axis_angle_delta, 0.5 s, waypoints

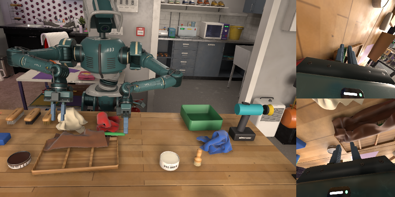R 559 -118 119, 42 -1 -91, 1 100 -1, 29. L 552 182 54, 66 4 -75, 75 4 66, 12. Base. Camera 1351 229 604, -90 5 -43, 3 100 6

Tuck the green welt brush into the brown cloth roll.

right position: 0.0 0.0 0.0
left position: -0.1 -3.6 -0.7; rotation: 0.49 0.74 0.46 3.1; gripper: 0.7
base: 0.0 0.0 0.0
